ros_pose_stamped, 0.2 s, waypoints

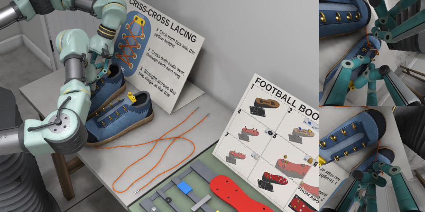R 472 24 135, 6 18 -98, -81 59 6, 16, tips 0 24 114, 10 6 146, -10 6 146. L 496 113 140, -47 -24 -85, -75 -39 53, 20, tips 0 -28 100, 11 -7 146, -11 -7 147. Base. Camera 461 -954 1000, 18 69 -70, 97 -26 0
right_pose: {position: {x: 0.4717, y: 0.0236, z: 0.1348}, orientation: {x: -0.448, y: 0.889, z: 0.067, w: 0.067}}
right_gripper: {position: 0.0157}
right_thumb: {thumb_x: 0.0000, thumb_y: 0.0244, thumb_z: 0.1136}
right_index: {index_x: 0.0100, index_y: 0.0058, index_z: 0.1463}
right_middle: {middle_x: -0.0102, middle_y: 0.0057, middle_z: 0.1462}
left_pose: {position: {x: 0.4959, y: 0.1128, z: 0.1396}, orientation: {x: 0.820, y: -0.501, z: -0.144, w: 0.235}}
left_gripper: {position: 0.0203}
left_thumb: {thumb_x: 0.0000, thumb_y: -0.0276, thumb_z: 0.1002}
left_index: {index_x: 0.0115, index_y: -0.0072, index_z: 0.1463}
left_middle: {middle_x: -0.0115, middle_y: -0.0066, middle_z: 0.1469}
base: {forward: 0.0000, left: 0.0000, turn_left: 0.000}

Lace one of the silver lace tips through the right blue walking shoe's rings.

right_pose: {position: {x: 0.4572, y: 0.0589, z: 0.1261}, orientation: {x: -0.553, y: 0.823, z: 0.062, w: 0.110}}
right_thumb: {thumb_x: 0.0000, thumb_y: 0.0242, thumb_z: 0.1139}
right_index: {index_x: 0.0096, index_y: 0.0056, index_z: 0.1462}
right_middle: {middle_x: -0.0095, middle_y: 0.0060, middle_z: 0.1462}
left_pose: {position: {x: 0.4958, y: 0.1128, z: 0.1396}, orientation: {x: 0.820, y: -0.501, z: -0.144, w: 0.235}}
left_gripper: {position: 0.0204}
left_thumb: {thumb_x: 0.0000, thumb_y: -0.0275, thumb_z: 0.1007}
left_index: {index_x: 0.0116, index_y: -0.0071, index_z: 0.1462}
left_middle: {middle_x: -0.0112, middle_y: -0.0067, middle_z: 0.1466}
base: {forward: 0.0000, left: -0.0002, turn_left: 0.000}
